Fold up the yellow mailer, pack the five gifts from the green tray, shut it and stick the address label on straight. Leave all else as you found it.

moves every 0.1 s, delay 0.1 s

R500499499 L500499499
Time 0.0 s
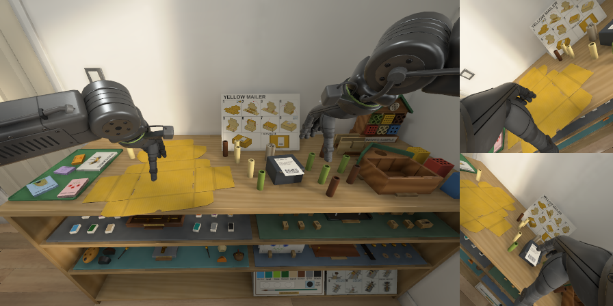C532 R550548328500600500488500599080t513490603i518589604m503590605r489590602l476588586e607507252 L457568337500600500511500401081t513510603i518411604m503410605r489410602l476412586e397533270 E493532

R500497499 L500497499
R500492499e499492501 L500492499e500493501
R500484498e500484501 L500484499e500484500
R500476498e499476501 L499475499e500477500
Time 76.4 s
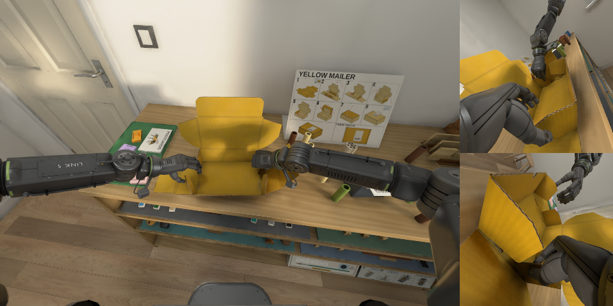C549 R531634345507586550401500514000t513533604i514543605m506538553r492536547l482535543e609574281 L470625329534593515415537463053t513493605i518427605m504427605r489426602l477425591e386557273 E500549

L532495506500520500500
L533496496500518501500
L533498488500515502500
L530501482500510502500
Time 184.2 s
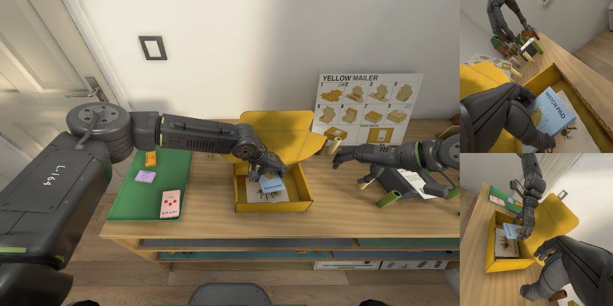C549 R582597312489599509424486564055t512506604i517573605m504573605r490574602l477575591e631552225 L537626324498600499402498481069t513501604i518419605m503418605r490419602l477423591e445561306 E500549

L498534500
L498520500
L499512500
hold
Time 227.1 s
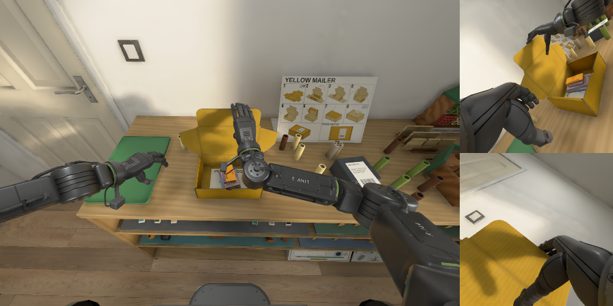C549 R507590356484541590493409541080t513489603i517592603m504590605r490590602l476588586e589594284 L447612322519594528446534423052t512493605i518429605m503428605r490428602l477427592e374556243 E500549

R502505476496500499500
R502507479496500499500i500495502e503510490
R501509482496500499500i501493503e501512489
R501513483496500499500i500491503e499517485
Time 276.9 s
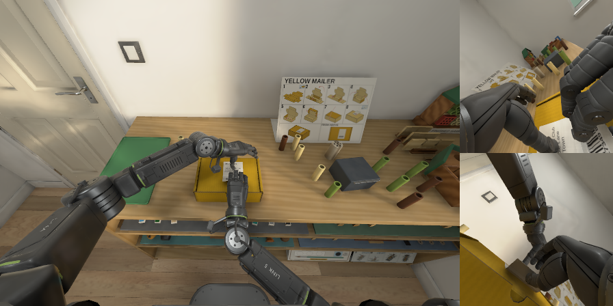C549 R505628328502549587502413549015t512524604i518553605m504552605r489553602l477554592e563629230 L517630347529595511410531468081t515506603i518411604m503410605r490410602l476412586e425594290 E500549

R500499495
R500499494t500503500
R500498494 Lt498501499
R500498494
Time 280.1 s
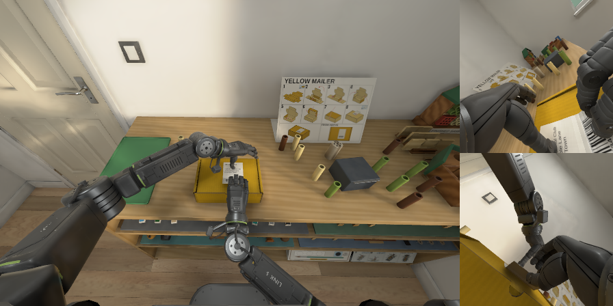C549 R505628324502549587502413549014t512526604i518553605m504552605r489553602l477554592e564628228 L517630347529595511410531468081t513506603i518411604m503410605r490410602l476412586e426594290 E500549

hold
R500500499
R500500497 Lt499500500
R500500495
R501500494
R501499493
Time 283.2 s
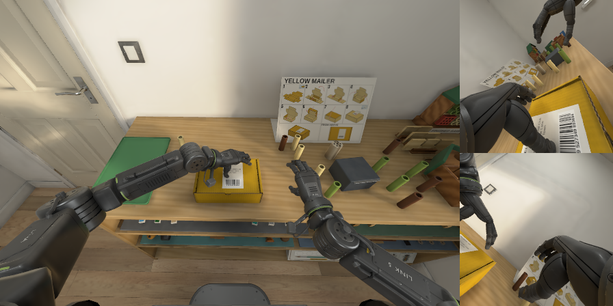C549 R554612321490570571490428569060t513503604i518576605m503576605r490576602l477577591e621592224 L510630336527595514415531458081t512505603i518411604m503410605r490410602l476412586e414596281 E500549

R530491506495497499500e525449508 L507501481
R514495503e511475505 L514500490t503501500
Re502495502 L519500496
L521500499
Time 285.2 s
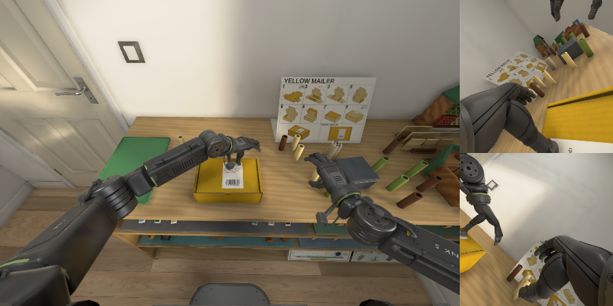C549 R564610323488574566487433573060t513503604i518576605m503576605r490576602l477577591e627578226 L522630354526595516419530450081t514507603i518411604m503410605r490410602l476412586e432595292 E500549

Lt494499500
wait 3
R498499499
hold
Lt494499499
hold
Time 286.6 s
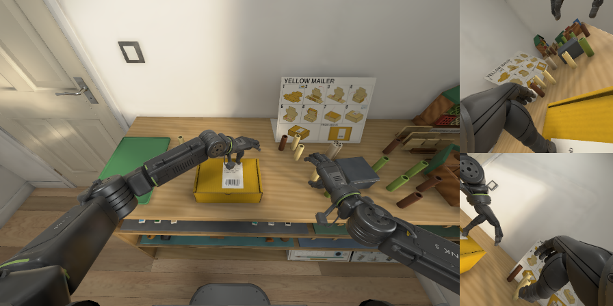C549 R564610323488574566487433573060t513503604i518576605m503576605r490576602l477577591e627578226 L522630355526595516419530450081t510506602i518411604m503410605r490410602l476412586e432595292 E500549

L490461495t501502501
L476452490500498500500t504504501
R499499498 L457460482500496500500t504504501
L441476476499495501500e444489479
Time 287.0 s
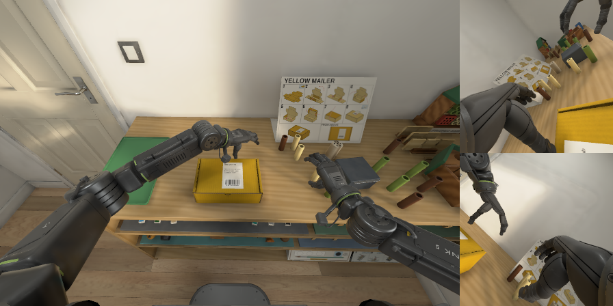C549 R564610322488574566487433573060t513503604i518576605m503576605r490576602l477577591e627578226 L514616352526595517420531449081t511510603i518411604m503410605r490410602l476412586e423591291 E500549

L432487473499494501500e438489470
L429492471498494501500
L429493471498494501500
L430493471498494501500
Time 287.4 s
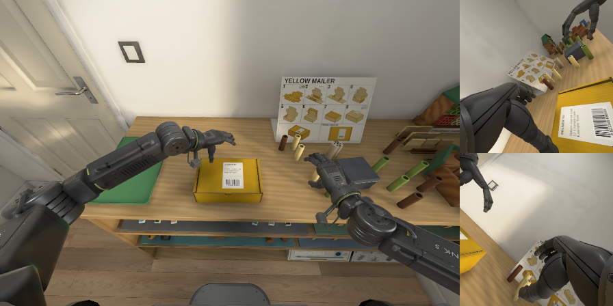C549 R564610322488574566487433573060t513503604i518576605m503576605r490576602l477577591e627578226 L494613344524595518423530443081t512511603i518411604m503410605r490410602l476412586e407588282 E500549

L430493472499494501500
L431493472499494501500
L430493472498495502500
L430493471498495502500
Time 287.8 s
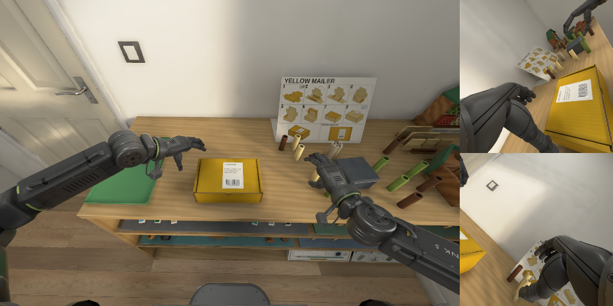C549 R564610323488574566487433573060t513503604i518576605m503576605r490576602l477577591e627578226 L466610333521596519428529437081t512511603i518411604m503410605r490410602l476412586e384577261 E500549

L430493471498494502500
L441494476499495501500
L464496485
L485498493499498500500
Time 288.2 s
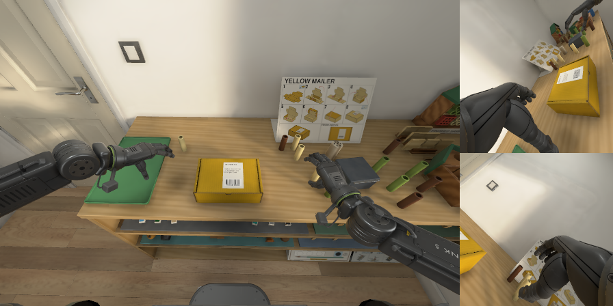C549 R564610323488574566487433573060t513503604i518576605m503576605r490576602l477577591e627578227 L445608325519596520431527432081t512511603i518411604m503410605r490410602l476412586e375562244 E500549

hold
hold
hold
hold
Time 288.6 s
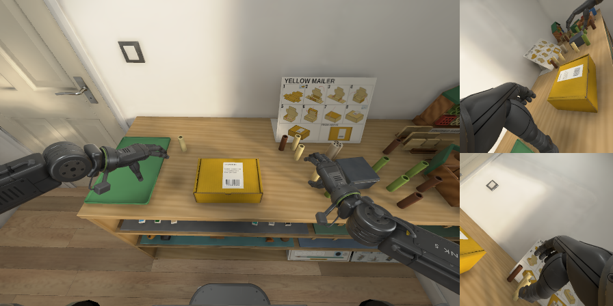C549 R564610323488574566487433573060t513503604i518576605m503576605r490576602l477577591e627578226 L444608325519596519432526431081t512511603i518411604m503410605r490410602l476412586e374561243 E500549

hold
hold
hold
hold
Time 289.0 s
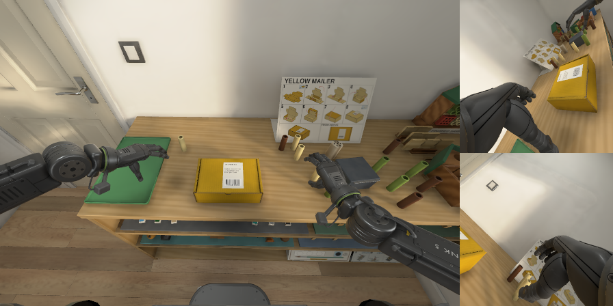C549 R564610323488574566487433573060t513503604i518576605m503576605r490576602l477577591e627578226 L444608325519596519432526431081t512511603i518411604m503410605r490410602l476412586e375561243 E500549

hold
hold
hold
hold
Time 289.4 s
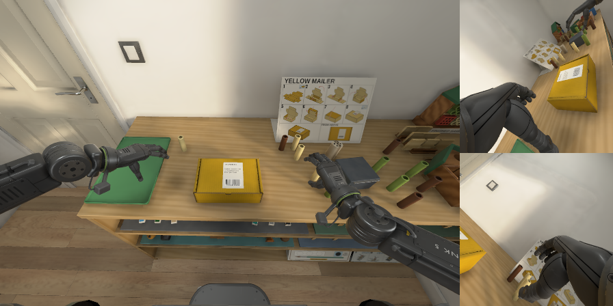C549 R564610323488574566487433573060t513503604i518576605m503576605r490576602l477577591e627578226 L444608325519596519432526431081t512511603i518411604m503410605r490410602l476412586e375561243 E500549

hold
hold
hold
hold
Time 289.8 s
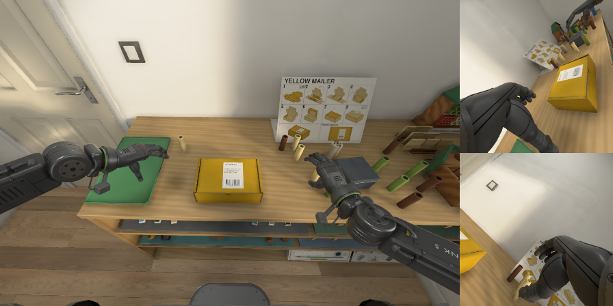C549 R564610323488574566487433573060t513503604i518576605m503576605r490576602l477577591e627578226 L444608325519596519432526431081t512511603i518411604m503410605r490410602l476412586e375561243 E500549

done
